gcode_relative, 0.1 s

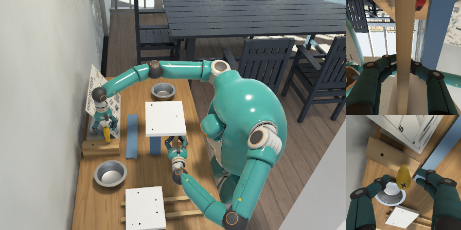R 632 -215 176, -1 -1 -100, -93 -36 1, 55, tips 0 -37 145, 12 36 146, -12 35 146. L 312 -37 232, -19 -98 -2, 98 -19 3, 11, tips 0 14 145, 12 -14 146, -12 -14 146. Base. Camera 619 884 1283, -22 -70 -68, -96 27 4

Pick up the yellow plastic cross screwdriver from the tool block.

T1 G91 G1 X0.2 Y-0.1 Z-1.0 A0.0 B0.0 C0.0 S55.5
T2 G91 G1 X0.0 Y0.0 Z0.0 A0.0 B0.0 C0.0 S0.4
